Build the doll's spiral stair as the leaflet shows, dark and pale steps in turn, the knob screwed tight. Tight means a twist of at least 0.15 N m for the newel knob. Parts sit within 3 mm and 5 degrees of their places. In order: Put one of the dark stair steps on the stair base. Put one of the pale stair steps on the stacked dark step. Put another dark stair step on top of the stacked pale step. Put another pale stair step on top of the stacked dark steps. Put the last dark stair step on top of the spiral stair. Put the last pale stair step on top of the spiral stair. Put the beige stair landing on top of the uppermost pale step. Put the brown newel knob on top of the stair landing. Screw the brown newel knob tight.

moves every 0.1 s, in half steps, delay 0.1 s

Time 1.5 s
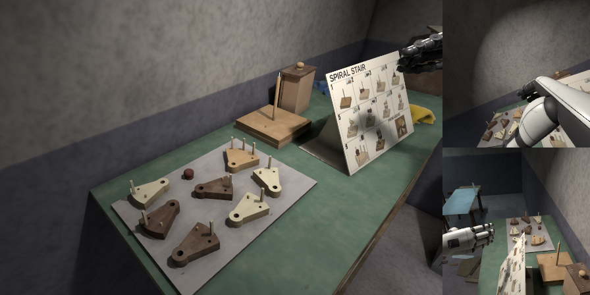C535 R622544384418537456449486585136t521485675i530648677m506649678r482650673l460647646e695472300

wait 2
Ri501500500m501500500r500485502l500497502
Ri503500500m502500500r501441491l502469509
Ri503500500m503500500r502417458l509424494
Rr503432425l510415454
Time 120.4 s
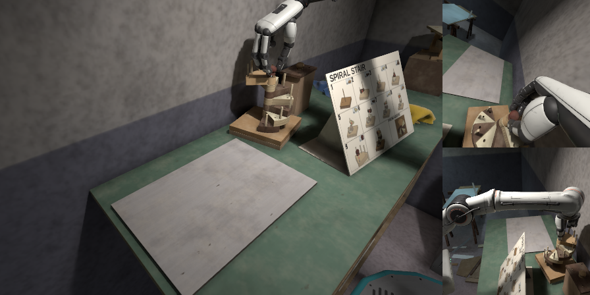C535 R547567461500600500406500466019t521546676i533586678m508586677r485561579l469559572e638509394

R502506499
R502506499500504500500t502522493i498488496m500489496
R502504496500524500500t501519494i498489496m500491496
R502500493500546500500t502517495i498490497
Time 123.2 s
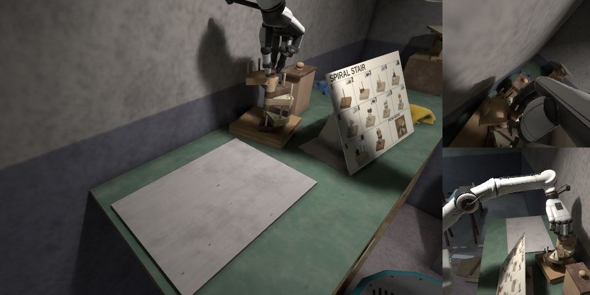C535 R546568461499600500559500581025t521544676i533591678m508590678r485561579l469559572e619511376

Rr500497509l501497508
Rt500497500m501502500r500498506l501498505
Rr500498509l501498507
Rt500499501r500499507l501499506
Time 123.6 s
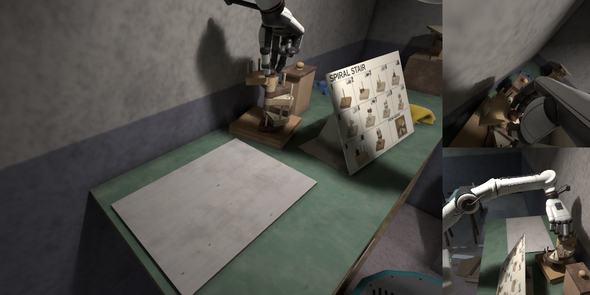C535 R546568461500600500559500581036t521539676i534596678m509596677r486558587l469557578e618512376

R503498500r500498504
Rr500500502
Rr500500501
R504498499
hold
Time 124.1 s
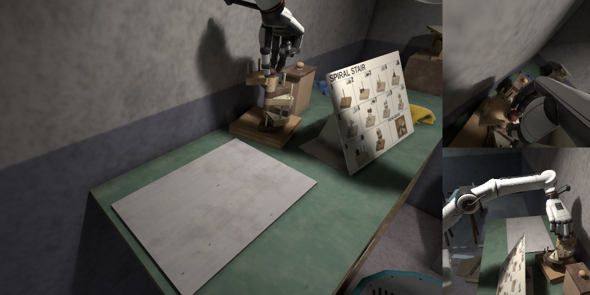C535 R546568461500600500559500581036t521538677i534596678m509596677r486557593l470556584e618512376

hold
R504496499
R504492499500492500500
R506494498500472500500
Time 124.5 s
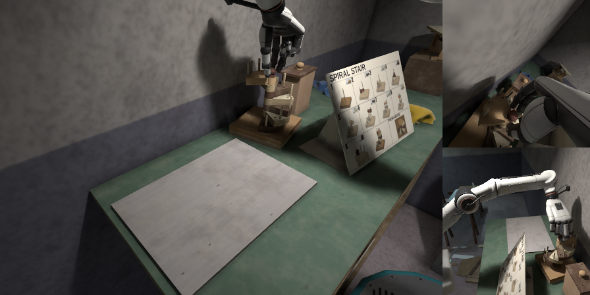C535 R546568461500600500559500581036t521538677i534596678m509596677r486557593l470556584e619511376

R506496498500452500500
R506496498498436501500
R504496499500428503500i500499500
R504496499500422503500
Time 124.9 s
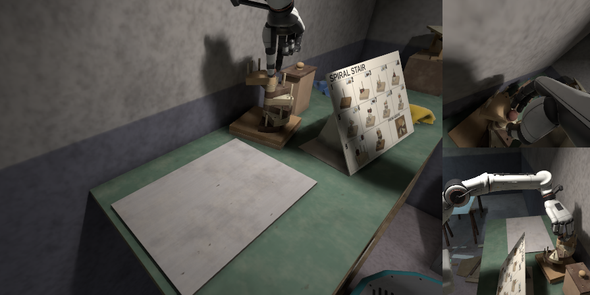C535 R547568461501600500537500593036t521538677i533596678m509596677r486557593l470556584e628499371

R505498496500416503500
R504496499501420504500
R504496499500428506500
R504496499500436506500
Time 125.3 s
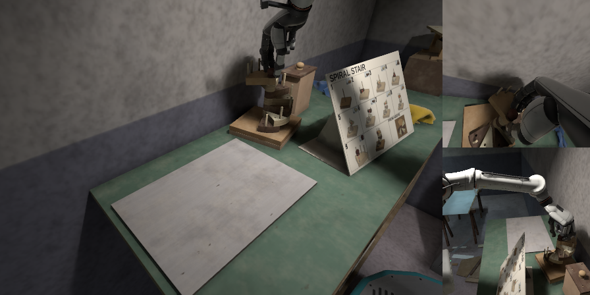C535 R547568461502600500471501596036t521538677i534595678m509596677r486557593l470556584e641488367

R504496502500444506500
R504496502498448504500
R504498502500450503500
R504498502500450503500
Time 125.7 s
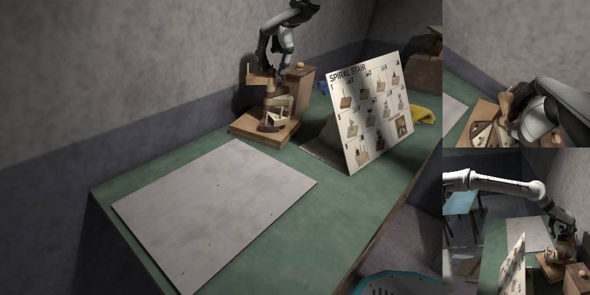C535 R548568461501600500436501577036t521538677i534595678m509596677r486557593l470556584e647486369

R503498500497448503500
R501498502497446503500
R501496502498442504500
R501496502497440503500t500504500i500496500m500498501
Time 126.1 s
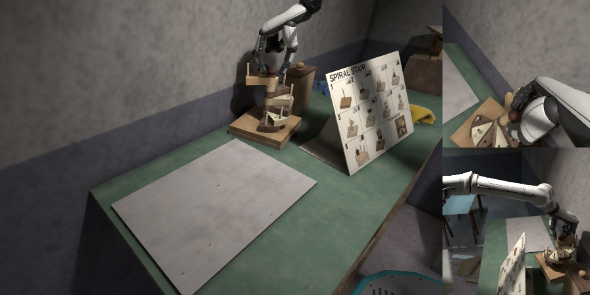C535 R548568461501600501409501543036t521538677i534595678m509596677r486557593l470556584e647488374

R501498502497434503500t500506500i500495500m500492501
R500500503497428503500t500506500i500495500m500494500
R501500502496430501500t500505500i500499500m500499500
R502502499497440500500t501504498i500498499m500498498
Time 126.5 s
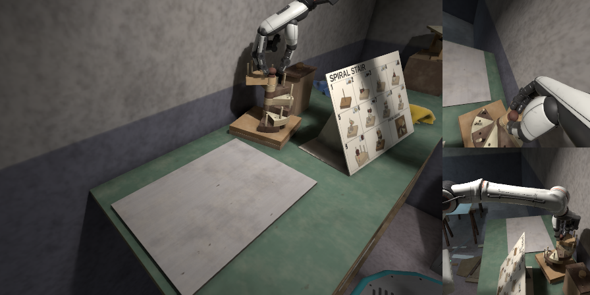C535 R547567462500600502400500494026t521544677i534591678m509591679r486557593l470556584e643498386

R502502499497464500500t501513496i499493498m499493497r500501497l501500497
R502502499497492500500t502523492i498488496m499488495r500500496
R503502497497522500500t503533487i497483495m499484494r500500496l501501496
R503500497497546500500t503534486i497483494m499484493r500500496l501501496
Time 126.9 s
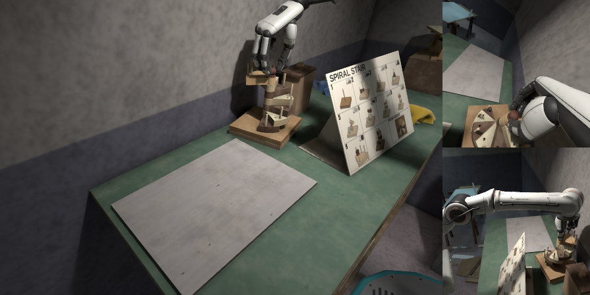C535 R547568462500600501406500466020t522547676i534589678m509589677r486558592l470556583e639508394

R502500496500562500500t503534486i497482494m499483493r500500496
R503502495502570499500t503532487i498483494r500501496l500501497
R503502495503570500500t503531488m500484494r500501496l500501497
R503502497503566500500t503529489i498484495m500485494r500501496l500501497
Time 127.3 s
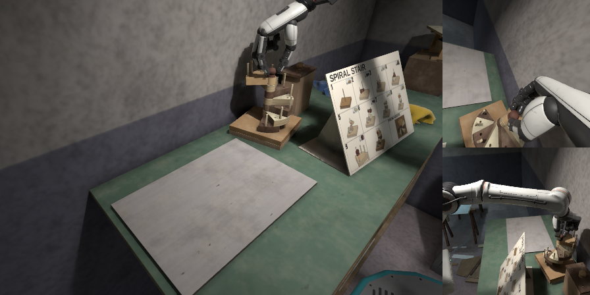C535 R547568461500600499400500508018t521549675i533588677m508589677r486557586l470557578e644495383

R505502496504562499500t503527490i497486496m500486495r500501496l500501497
R505502496503556497500t502526491l500501497
R505502496502552499500t502524491i497486495m500487495r499502498l500501498
R503502497502550499500t501522492i498486495r499502498
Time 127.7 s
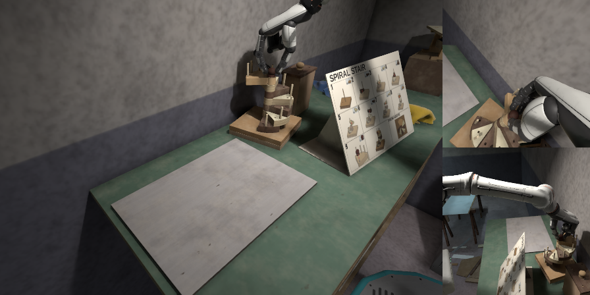C535 R547568461499600499412500548018t522549675i534589678m508589677r486558582l469558574e648487373

R503502497503550497500t501521493i498487496m500488496
R505502496502552496500r500502499
R505502496500554497500i498488496
R503502497500560497500t501520493
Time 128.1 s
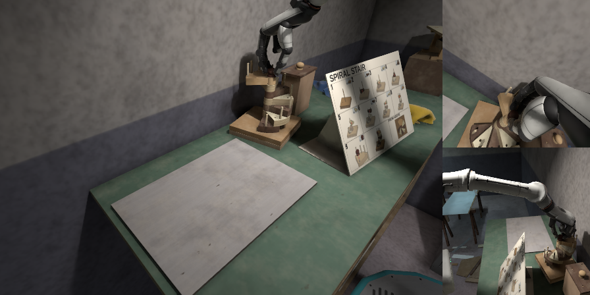C535 R547568461499600499440500580019t522549675i534589678m509590678r486561580l469559572e647486368

R504502499502566496500
R504502499502576496500t501519493
R504500499502584496500
R503500500500582494500
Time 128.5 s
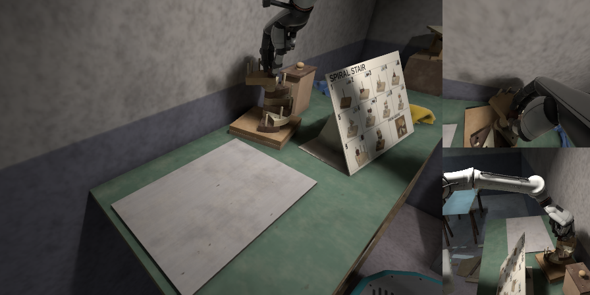C535 R547568461498600500486500599019t522549676i534588678m509589678r486561580l469559572e640488367

R503500500499578496500t500518494i498490497m499491496
R503500500499570496500t500509498i499496499m500496499
R503500500499560496500t500501500i500501500m500501500
R504500499500542497500t500499500i500501500m500502500
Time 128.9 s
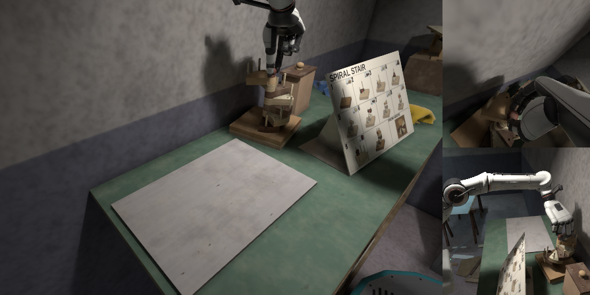C535 R546568461499600500542500591019t523547676i534588678m509588677r486561580l469559572e625502372

R504500499499518498500i500502500m500502500
R506500500499490498500t500499499i500502500m500503500
R504500499499462498500t500497499i500504500m500504500
R506496498499442498500t499494500i500505500m500504500r500497504l501497504
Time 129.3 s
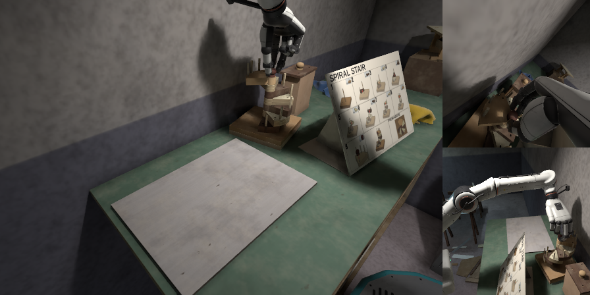C535 R547568461499600500556500583024t523545676i534590678m509591678r486561580l469559572e620508375

R506494498500430500500t499493500i499503500r500498504l501497508
R506496498500424503500t499496501r500497509l501497507
R505496496500418503500m500501500r500499506l500500503
R503496497501416504500r500499503l501500502
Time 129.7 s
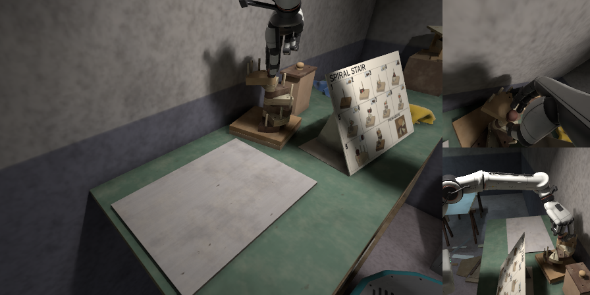C535 R547568461501600499517500599035t522538676i534595678m509594678r486559584l469556578e633493369

R503496497500424506500r500500503l501500502
R504496499498434504500r500499504
R504496502500440503500r500500503l500500503
R504496502501446504500r500500503
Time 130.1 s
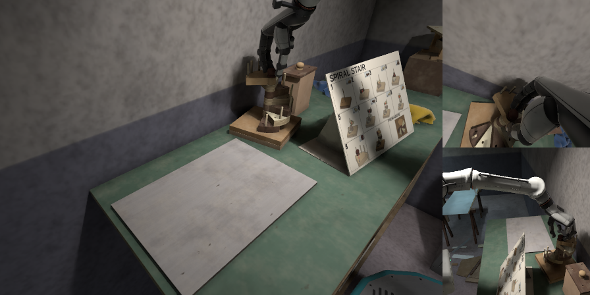C535 R547568461502600499454502589036t522538677i533595678m509595678r486557591l470555582e644487368

R504496502500448506500l500500502
R503496500498450504500
R503498500498448504500
R503498500497446503500
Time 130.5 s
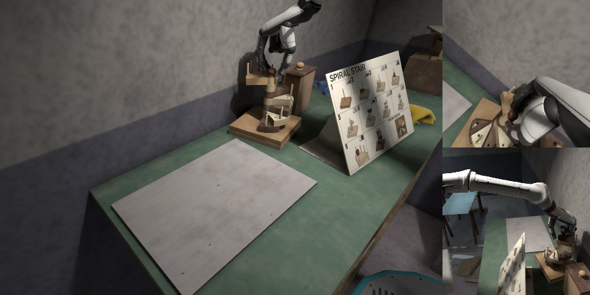C535 R548568461501600501423501564036t522538677i533595678m509595678r486557594l469555584e647486371

R501496502497444503500
R501496502498442504500
R501498502498438504500
R501498502497432503500
